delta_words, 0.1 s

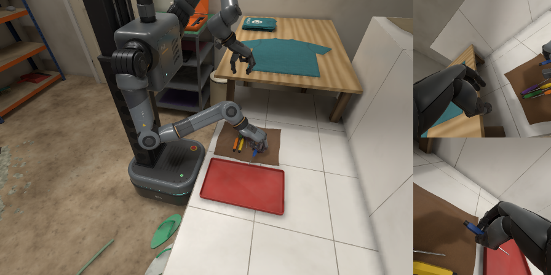R 204 701 661, 13 99 -5, 89 -14 -43, 10, tips 17 32 124, 25 60 125, 6 59 124, -13 41 59. L 146 471 928, 2 100 9, -100 2 8, 42, tips 17 -18 124, 26 -76 125, 6 -76 124, -13 -40 67. Base. Camera 770, -2 69 72, 100 2 0

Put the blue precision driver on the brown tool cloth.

R left 20 down 2 away 50 tipnear 2 ccw 3 tipright 2 close 10t502516495i499491497m500492497r500501499 L right 0 open 1t500500500i500499500m500499500r500500500 B500500500
